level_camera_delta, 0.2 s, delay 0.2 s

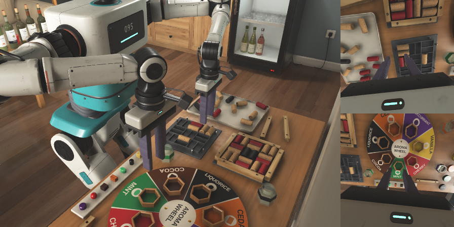R -46 501 552, 0 100 0, -59 0 -81, 40. L 132 606 904, 1 100 0, -52 0 -86, 52. Base. Camera 668, -1 55 84, 100 1 0

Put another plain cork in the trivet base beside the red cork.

R500500500 L537498595500496501500 B500500500
